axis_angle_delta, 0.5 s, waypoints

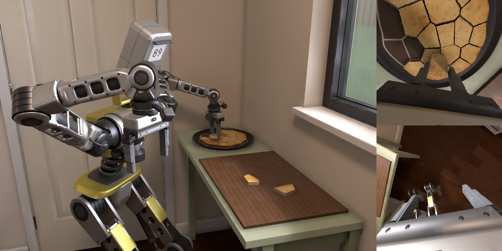R 358 -345 318, 0 0 -100, -13 -99 0, 110. L 126 590 59, 7 -1 -100, 86 -50 7, 46. Base. Camera 815 -972 650, -46 84 -31, 88 48 -2

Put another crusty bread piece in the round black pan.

right position: 0.0 0.0 0.0
left position: -4.8 5.6 -1.3; rotation: -0.07 -0.01 1.00 25.0; gripper: 4.4
